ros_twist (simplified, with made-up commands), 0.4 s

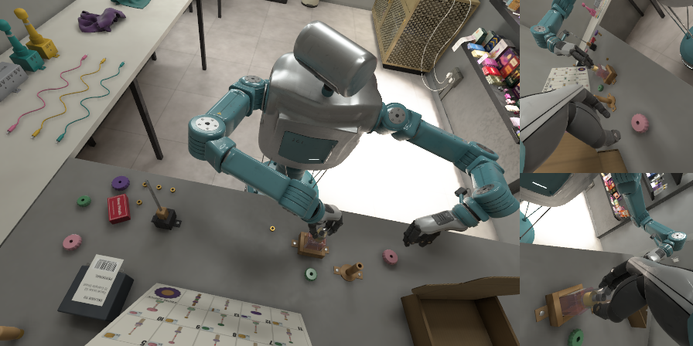R 534 50 130, 24 16 -96, -50 87 2, 26, tips 14 24 124, 24 65 125, 7 65 125. L 512 329 128, 30 7 -95, -17 99 2, 17, tips 15 -24 124, 15 -69 125, 7 -43 74. Base. Camera 840 -156 806, -57 0 -82, -16 98 10

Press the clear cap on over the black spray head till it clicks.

right_twist: {linear: {x: 0.001, y: -0.003, z: -0.019}, angular: {x: 0.00, y: 0.00, z: 0.00}}
right_gripper: {position: 0.011}
right_thumb: {thumb_x: 0.000, thumb_y: 0.000, thumb_z: 0.000}
right_index: {index_x: 0.002, index_y: 0.006, index_z: 0.004}
right_middle: {middle_x: 0.000, middle_y: 0.000, middle_z: 0.000}
left_twist: {linear: {x: 0.000, y: 0.000, z: 0.000}, angular: {x: 0.00, y: 0.00, z: 0.00}}
left_gripper: {position: 0.017}
left_thumb: {thumb_x: 0.000, thumb_y: 0.000, thumb_z: 0.000}
left_index: {index_x: 0.000, index_y: 0.000, index_z: 0.000}
left_middle: {middle_x: 0.000, middle_y: 0.000, middle_z: 0.000}
cmd_vel: {linear: {x: 0.000, y: 0.000}, angular: {z: 0.000}}
